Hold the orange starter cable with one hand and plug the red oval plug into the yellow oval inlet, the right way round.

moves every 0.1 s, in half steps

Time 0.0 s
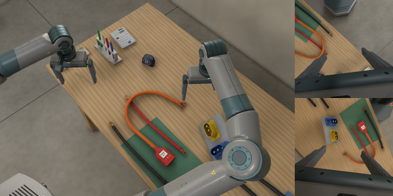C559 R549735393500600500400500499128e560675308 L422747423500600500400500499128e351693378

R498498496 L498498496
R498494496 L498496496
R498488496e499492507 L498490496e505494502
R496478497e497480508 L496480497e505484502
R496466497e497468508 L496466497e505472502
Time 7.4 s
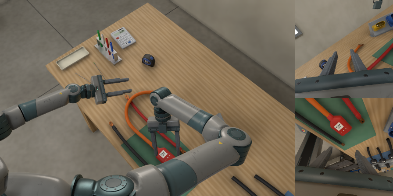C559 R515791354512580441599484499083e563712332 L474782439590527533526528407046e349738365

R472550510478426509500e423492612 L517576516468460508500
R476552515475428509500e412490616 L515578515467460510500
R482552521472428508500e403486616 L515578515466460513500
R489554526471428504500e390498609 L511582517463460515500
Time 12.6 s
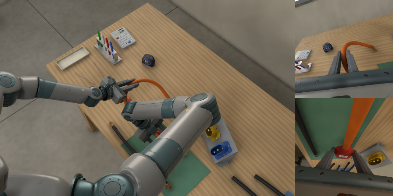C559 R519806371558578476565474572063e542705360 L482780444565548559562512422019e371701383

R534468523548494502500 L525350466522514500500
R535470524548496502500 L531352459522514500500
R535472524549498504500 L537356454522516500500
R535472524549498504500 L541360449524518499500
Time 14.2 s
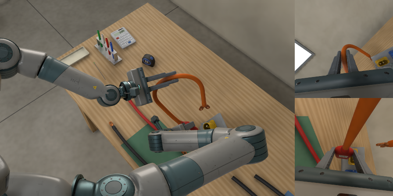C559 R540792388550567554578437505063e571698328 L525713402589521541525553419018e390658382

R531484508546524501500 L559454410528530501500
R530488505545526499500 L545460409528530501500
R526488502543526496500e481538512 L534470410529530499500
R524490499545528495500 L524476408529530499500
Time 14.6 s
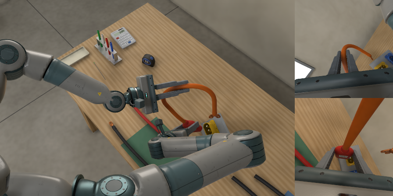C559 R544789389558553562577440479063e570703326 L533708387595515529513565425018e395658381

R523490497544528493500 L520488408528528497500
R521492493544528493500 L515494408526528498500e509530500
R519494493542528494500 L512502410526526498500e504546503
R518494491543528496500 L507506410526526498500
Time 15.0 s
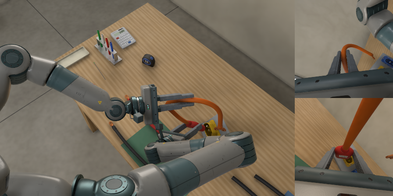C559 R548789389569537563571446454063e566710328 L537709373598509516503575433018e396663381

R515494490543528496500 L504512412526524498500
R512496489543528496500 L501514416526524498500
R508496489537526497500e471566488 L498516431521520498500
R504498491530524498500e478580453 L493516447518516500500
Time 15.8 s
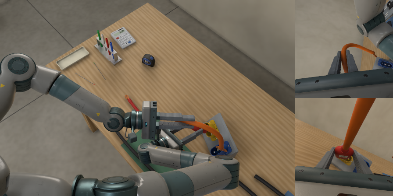C559 R550789387585516551553469422063e558733317 L536716356600505496493587451018e395674381

R508496485535532498500e435606423 L479532459519518497500
R509498482538534498500e425600435 L479536459521520496500
R507498483540534499500e421590449 L478536462520520494500
R505498484540532499500e421580462 L478538466520520494500
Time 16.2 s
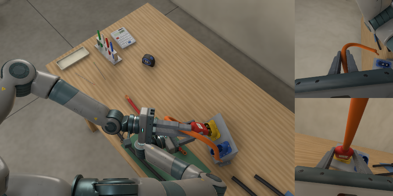C559 R552789385593508537537485408063e547749306 L533722349599504485490592462017e392682382

R503498485536528499500e432562477 L482534473518518495500
R501498488528522501500e446546488 L484528482514514497500
L489516488
R497494495512506501500
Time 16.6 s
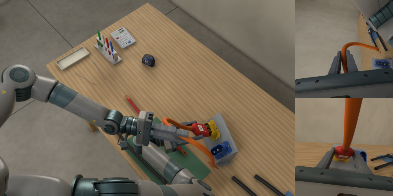C559 R553790383596505526526497404063e538758303 L531726347598505478489595470017e389689382

hold
L498498496
hold
hold
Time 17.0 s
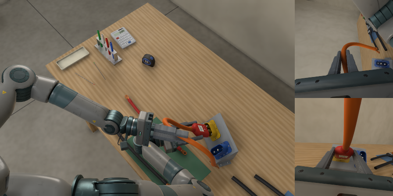C559 R553790383597505525526498403063e537758302 L531726347597505478488595471017e389690382

hold
hold
R496492500505498497500
R497492504507498496500
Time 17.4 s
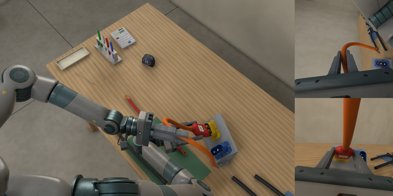C559 R553790383597505526526498403063e537758302 L531726347597505478488595471017e389690382

R499492507509498495500e486508498
R502494508509500495500e482512496
R504494507509500495500e480514492
R502496504
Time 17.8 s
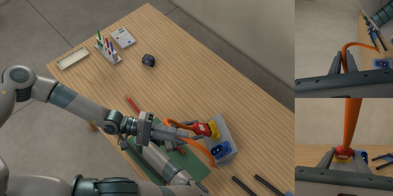C559 R554790384597502525525500403063e535760302 L531727347597505478488595470017e389690382

hold
hold
hold
hold
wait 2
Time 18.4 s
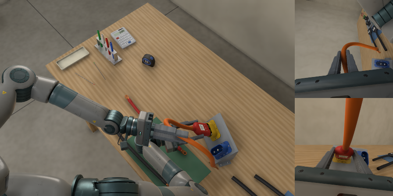C559 R554790384597502526526501403063e535760301 L531727347597505478489595470017e389690382

R497492499e491506496
R500494500e486510491
R502496499e483512489
R507500501e484512490
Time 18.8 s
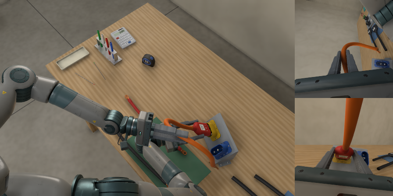C559 R555791384597502526526501403063e533762299 L531727347597505478489595470017e389690382

R513506502e484512490
R517512507e481514490
R522516507e476518488
R527520508e473518487
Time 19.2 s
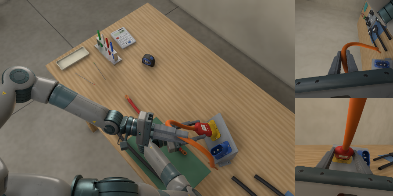C559 R557793385597501526526501403063e530764297 L531727347597504478489595470018e389691382

R530522509e478512493
R535524511
R536528513
R540534513
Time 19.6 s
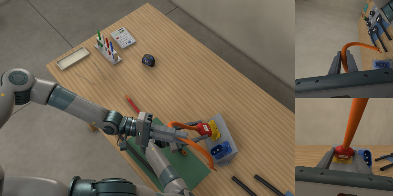C559 R560794386596498526526502404063e528765296 L530727346597503477489595469018e389692381

R546538514
R544538515 L505496504
R540532513
R538528512
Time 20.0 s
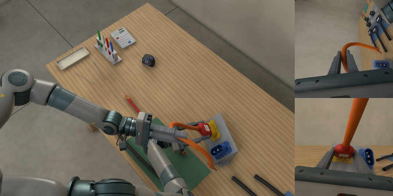C559 R562797386597497526526502403063e527765297 L530727346597503477489595469018e389693381

R532524510
hold
hold
hold
hold
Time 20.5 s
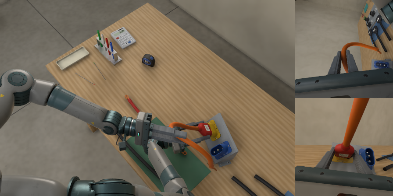C559 R563798386596497526526502404063e527765297 L530727346597503477489595469018e389693381

R513506504
R500496500
R497494499
R496494497499502507513 L502492499
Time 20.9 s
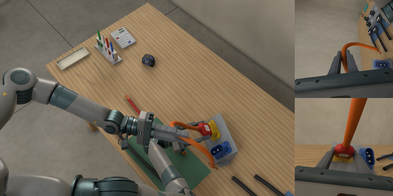C559 R563798386597499526526502404063e527766296 L531727347597504477489594469018e389693381

hold
R499494498
R493494499499500503500
R489492497
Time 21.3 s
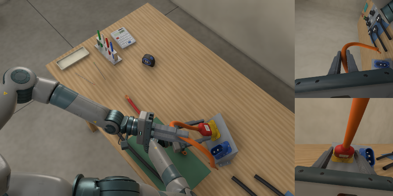C559 R563797387597501526525503403076e528765296 L531727347597504477489594469018e389692382

R473476492
R456458485e476516481 L495490496
R445448481e463524472
R445446481e452528469
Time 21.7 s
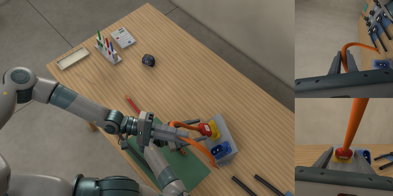C559 R557792385597502526526502403076e525767293 L531727347597504477489594469018e389692381

R459458486e463520481
hold
hold
hold
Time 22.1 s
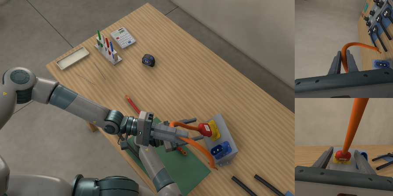C559 R553788384597502526526502403076e521769290 L531727347597504477489594469018e389692381

hold
R498496496501500497460
R496496497499500498460
R496496497500500500460
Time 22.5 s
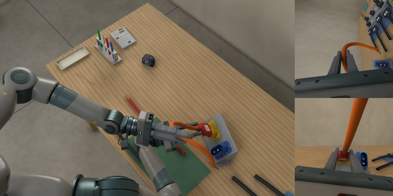C559 R553788384597501526526502403026e521770290 L531727347597504477489594469018e389692381

R496496497500500500464
hold
hold
R497498499
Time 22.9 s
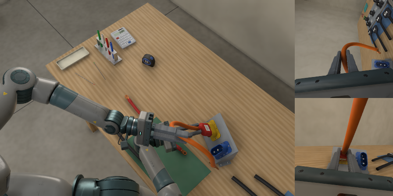C559 R553788384597501525525502403023e521770290 L531727347597504477489594469018e389692381

R505504502
R513510504
R522518507
R530524509 L499492498
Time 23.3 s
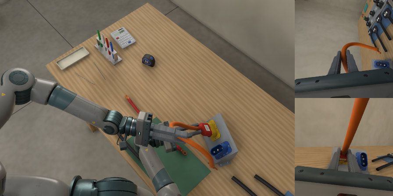C559 R553788384597499525525502403023e521769291 L530727346597504477489595469018e388693381

R535530511
R538534512
R538534512 L506494503
R540532511 L509494504
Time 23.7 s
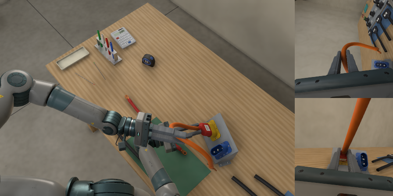C559 R553789384597496525525502403023e520770292 L529727346597503477490594469018e389694381

hold
R539530509
hold
R534528509
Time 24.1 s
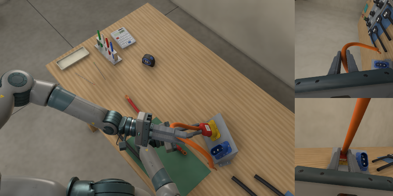C559 R554789384597496525525502403023e520770292 L530727346597503477489594469018e389694381

hold
hold
hold
hold
R536528508
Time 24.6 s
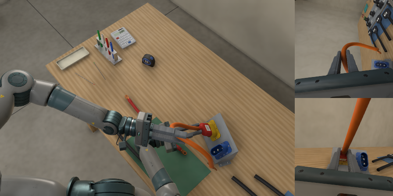C559 R554789384597496525525502403023e520770292 L530727346597503477489594469018e389694381

R537530510
hold
R534528509
R523518506
R510506502
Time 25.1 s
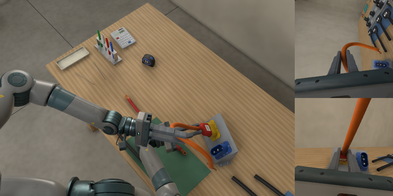C559 R554789384597496525525502403023e520770292 L530727346597503477489594469018e389694381

R500496500
R490488498e494502488
R489486497e490504489
hold
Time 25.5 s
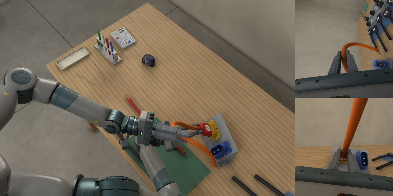C559 R554789384597502525525502403023e520770290 L532728347597504477489594469018e389692381

hold
hold
hold
hold
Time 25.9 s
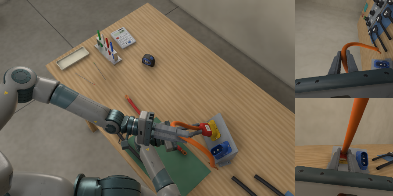C559 R554789384597503525525502403023e519770289 L531728347597504477489594469018e389692382

hold
L492488493
hold
hold
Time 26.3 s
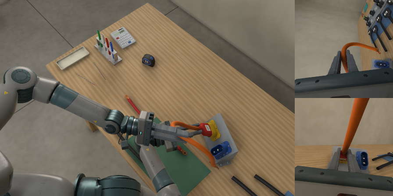C559 R554789384597503525525502403023e519770289 L531727347597504477489594469018e388692382

R492488497
R496490500503498496540
R497490499503498496540
R497490499501498497540
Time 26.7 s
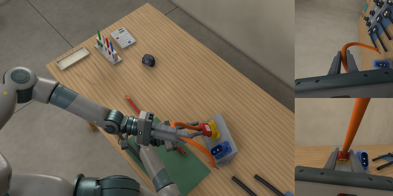C559 R554788384597502526526503403053e519770289 L531727347597504477489594469018e388692381

R498496496499500498517
hold
hold
R495496496
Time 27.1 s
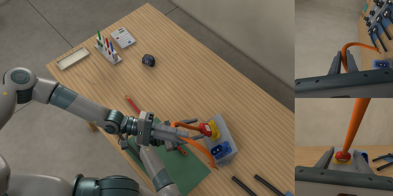C559 R554788384597501526526502403070e520770289 L531727347597504477489594469018e389692381

R484496495
R467496493e470512498
R435498491e439524496
R401500493e407532495 L493492495
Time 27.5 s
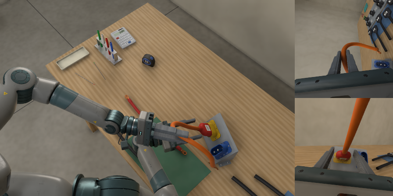C559 R550788384597501526526502403070e516772289 L531727347597504477489594469018e389692381

R378500503502496499500e386534499 L487506493
R366502516502492499500 L480528492503498501500
R365504530501484497500 L469558492505502504500
R364506542501478497500 L459584490506506511500e490520498
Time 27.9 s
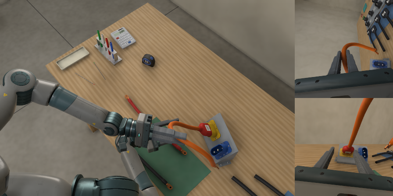C559 R530789386596501529529502404070e499776289 L529732346597504477489595470017e388695381

R368508553500472500500 L451600489507514519500e499492503
R369512560500470500500 L445606490509522527500e510462506
R371512565500468500500 L443602491512528532500e522434507
R370512566500468500500 L440594493512530536500e542414503
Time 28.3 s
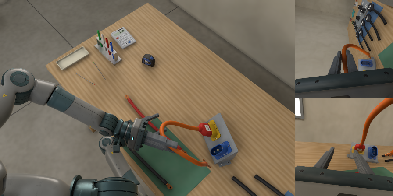C559 R509791395590501543543502410070e490778293 L521748344593517468475594476017e388692382

R369510564500468500500 L439586496513532538500e555402496
R370510561500470500500 L439580496511532539500e566402488
R384508550500476500500 L438576498511532539500e573414480
R405506538500482500500 L436572499514532540500e571422476
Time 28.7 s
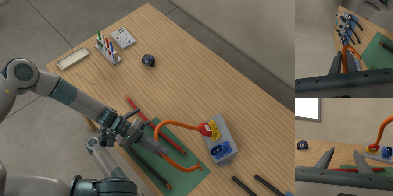C559 R489793405582500557557502418070e482778298 L512761343581537454453588489017e396677381

R438502524 L433570501514532540500e564442476
R467500510 L429568503514532540500e544466481
L428570504512530536500e524494490
L430566505510526533500e512512496
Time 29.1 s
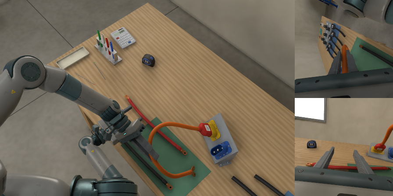C559 R481794408579501561561502421070e478777301 L501772343561556444435576505017e404670378

R497498499500498500500 L439554505509520527500e506514499
L452540503507514517500
R499498498 L470522502
L484514499502502504535
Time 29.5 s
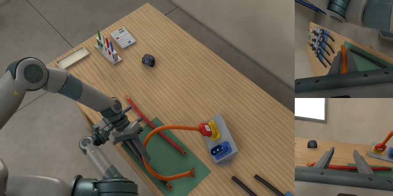C559 R481794409579501561561502421070e478778301 L493780344549565441428568515017e404672377

L492506497501500502500
hold
hold
L497498499
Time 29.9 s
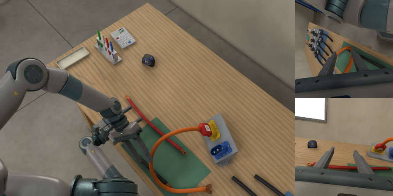C559 R481794409579501562562502421070e478778300 L492781344548565441427567515052e404673377

L493494504
L486486512501500502500
L473466526
L463442537
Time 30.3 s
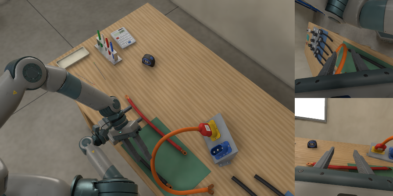C559 R481794409579501561561502421070e478778300 L491779346548566442427567515052e403670378

L457420547
L458408549
L463412542
L470426534
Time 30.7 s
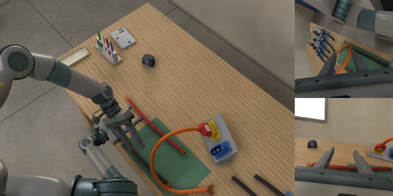C559 R481794409579501562561502421070e478778300 L484766354548566442427566515052e397658380

L479452520
L488474511
hold
hold
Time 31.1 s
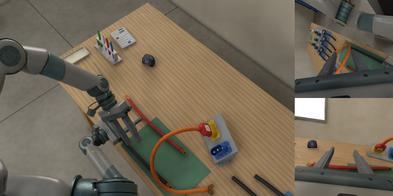C559 R481794409579501561561502421070e478778300 L482761357548566442427566515052e394653380

hold
hold
hold
R498496496
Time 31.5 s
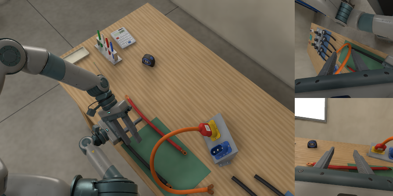C559 R481794409579501562561502421070e478778300 L482761357548566442427566515052e394653380

L497498499
R496496497
R496496497
hold
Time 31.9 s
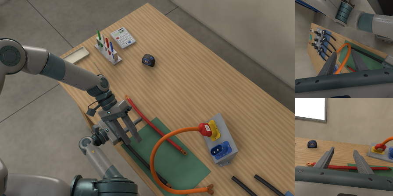C559 R481794408579501562561502421070e478778300 L482761357548566442427566515052e394653380

hold
hold
hold
hold
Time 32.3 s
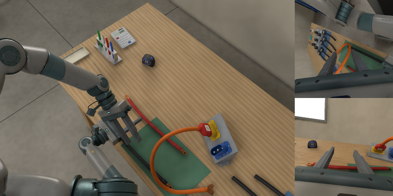C559 R481794408579501562561502421070e478778300 L482761357548566442427566515052e394653380

hold
hold
hold
hold
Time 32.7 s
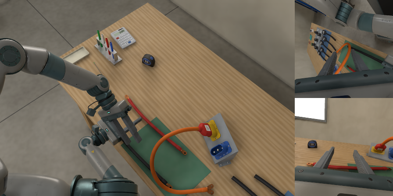C559 R481794408579501562561502421070e478778300 L482761357548566442427566515052e394653380

done
